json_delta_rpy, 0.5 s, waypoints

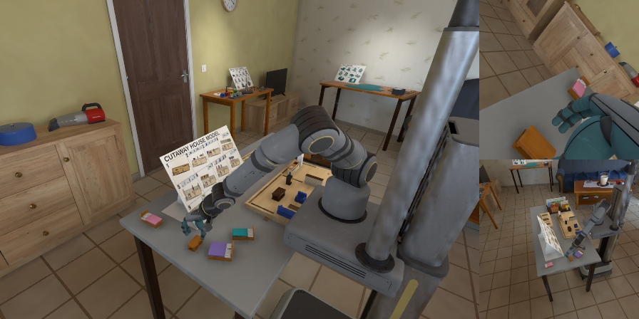R 441 298 39, 0 -1 -100, 99 17 0, 44, tips 12 11 104, 20 68 106, 5 67 106. Base. Camera -20 712 637, 50 -73 -46, -82 -58 2

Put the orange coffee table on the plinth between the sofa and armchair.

{"arm": {"position": {"x": 0.7, "y": 0.5, "z": -14.3}, "rotation": {"roll": 0.7, "pitch": 0.0, "yaw": -0.1}, "grip": 0.45, "thumb": {"thumb_x": 1.0, "thumb_y": 5.0, "thumb_z": 0.0}, "index": {"index_x": 0.0, "index_y": -3.0, "index_z": -1.0}, "middle": {"middle_x": 0.0, "middle_y": -3.0, "middle_z": -1.0}}, "base": {"forward": 0.2, "left": 0.2, "turn_left": 0.0}}
